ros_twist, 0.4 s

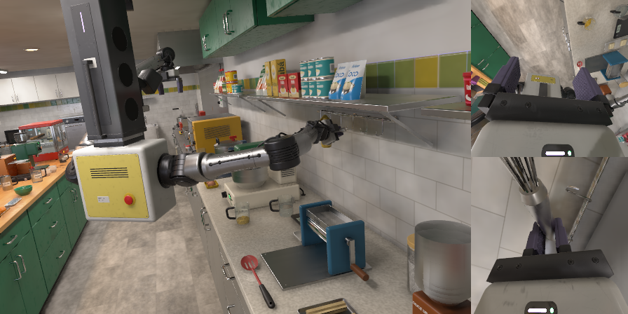R 457 -758 1327, 84 -51 -18, 37 32 87, 20. L 507 28 1572, 0 0 -100, 0 -100 0, 94. Base. Camera -1070 -802 1588, 93 31 -21, 29 -95 -11

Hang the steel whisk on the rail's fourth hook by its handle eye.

right_twist: {linear: {x: 0.010, y: -0.009, z: -0.024}, angular: {x: -0.41, y: 0.05, z: -0.23}}
right_gripper: {position: 0.000}
left_twist: {linear: {x: 0.000, y: 0.000, z: 0.000}, angular: {x: 0.00, y: 0.00, z: 0.00}}
left_gripper: {position: 0.094}
cmd_vel: {linear: {x: 0.000, y: 0.000}, angular: {z: 0.000}}
